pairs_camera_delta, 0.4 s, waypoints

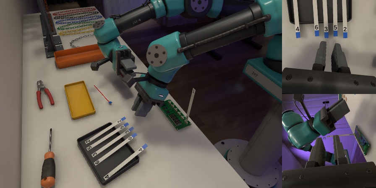R -38 -81 669, 46 60 -65, -10 77 63, 20. L -4 50 594, -44 82 36, -42 -54 73, 15. Camera 517, 1 -75 -66

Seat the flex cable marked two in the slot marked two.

R: position x=-8 y=-4 z=+2 rotation rx=+0.9 ry=+3.4 rz=-2.5 | L: position x=-33 y=-9 z=+34 rotation rx=+8.6 ry=-4.1 rz=-13.0
